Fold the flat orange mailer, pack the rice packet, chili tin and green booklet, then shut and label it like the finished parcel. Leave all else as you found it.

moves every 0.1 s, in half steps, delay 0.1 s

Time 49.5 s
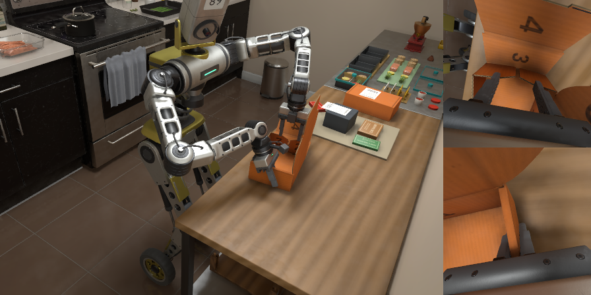C534 R563706504542589481460499408010e480663475 L580691560500600499591500459062e589615629

R504556496
hold
R506552497
R506534497
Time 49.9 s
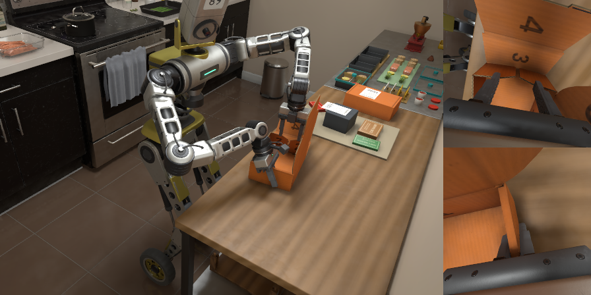C534 R562706504541589481460499408010e480663475 L580691560500600499591500459062e589615629

R507516496499498499490
R507510496
hold
hold
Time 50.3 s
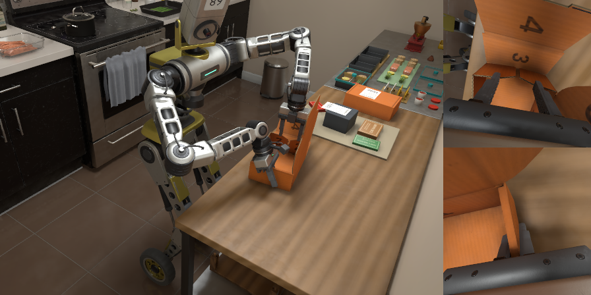C534 R562706505540590481460499408009e481663475 L580691560499600499591500459062e589615629

L501498504501500501497
L501464510501504499494e494476514
R504510496497500497500 L497420521492526488500e488458546
L492396536483550478500e481454581
L500422554480560472500
